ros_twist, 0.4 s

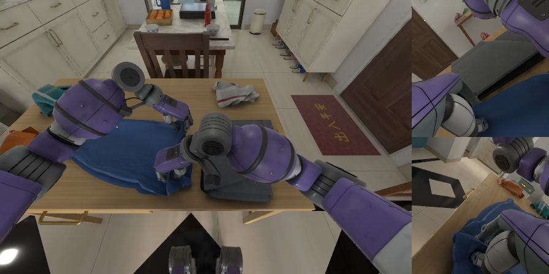R 338 97 796, 0 5 -100, 0 100 5, 0, tips 20 46 120, 27 60 125, 5 61 125, -13 55 122. L 498 90 816, 1 0 -100, 0 100 0, 1, tips 15 -41 123, 21 -58 126, 4 -57 125, -13 -52 122. Base. Head 0 54. Camera 182 0 1216, 58 0 -81, 0 -100 0

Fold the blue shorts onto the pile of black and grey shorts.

right_twist: {linear: {x: 0.000, y: -0.002, z: 0.082}, angular: {x: -0.09, y: 0.01, z: 0.00}}
right_gripper: {position: 0.000}
right_thumb: {thumb_x: 0.000, thumb_y: 0.000, thumb_z: 0.000}
right_index: {index_x: 0.000, index_y: 0.000, index_z: 0.000}
right_middle: {middle_x: 0.000, middle_y: 0.000, middle_z: 0.000}
right_ring: {ring_x: 0.000, ring_y: 0.000, ring_z: 0.000}
left_twist: {linear: {x: -0.001, y: -0.006, z: 0.053}, angular: {x: 0.00, y: 0.00, z: 0.00}}
left_gripper: {position: 0.000}
left_thumb: {thumb_x: 0.000, thumb_y: 0.000, thumb_z: 0.000}
left_index: {index_x: 0.000, index_y: 0.000, index_z: 0.000}
left_middle: {middle_x: 0.000, middle_y: 0.000, middle_z: 0.000}
left_ring: {ring_x: 0.000, ring_y: 0.000, ring_z: 0.000}
cmd_vel: {linear: {x: 0.000, y: 0.000}, angular: {z: 0.000}}
head: {pan: 0.00, tilt: 0.00}
